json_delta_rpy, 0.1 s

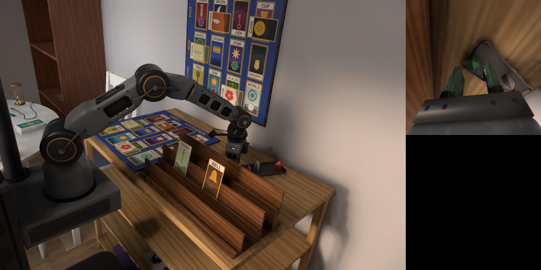R 590 -219 60, 0 0 -100, 88 48 0, 42. Base. Camera -162 -832 635, 62 65 -44, 75 -66 6

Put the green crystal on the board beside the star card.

{"arm": {"position": {"x": 0.1, "y": 0.5, "z": -6.6}, "rotation": {"roll": 0.0, "pitch": 0.1, "yaw": -0.3}}}
